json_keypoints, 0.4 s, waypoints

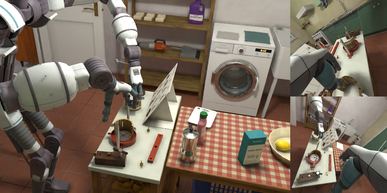R 599 -334 373, -2 0 -100, 57 82 -1, 119, tips 21 -14 152, 30 130 154, 6 130 154. L 580 192 116, 2 -3 -100, -45 89 -4, 31, tips 22 -32 153, 30 -84 155, 6 -84 155. Base. Camera 816 -1286 1061, -10 84 -54, 99 13 2
{"right": {"points": [600.5, -333.7, 492.8, 558.8, -390.7, 373.5, 638.5, -276.8, 372.2], "thumb": [21.3, -13.6, 151.9], "index": [29.9, 129.6, 153.6], "middle": [5.8, 130.3, 154.5]}, "left": {"points": [578.2, 195.7, 236.2, 568.6, 214.5, 115.4, 591.6, 169.2, 117.2], "thumb": [21.7, -32.5, 153.0], "index": [29.6, -83.7, 154.6], "middle": [5.6, -83.9, 154.9]}, "base": [0.0, 0.0, 0.000]}

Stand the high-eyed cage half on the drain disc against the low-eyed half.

{"right": {"points": [600.2, -334.1, 492.5, 558.4, -391.0, 373.1, 638.1, -277.1, 371.8], "thumb": [21.2, -13.5, 151.9], "index": [30.0, 129.5, 153.6], "middle": [5.7, 130.2, 154.5]}, "left": {"points": [577.4, 196.2, 229.6, 568.2, 215.5, 108.8, 591.4, 170.0, 110.6], "thumb": [21.7, -32.2, 153.1], "middle": [5.7, -83.9, 154.9]}}
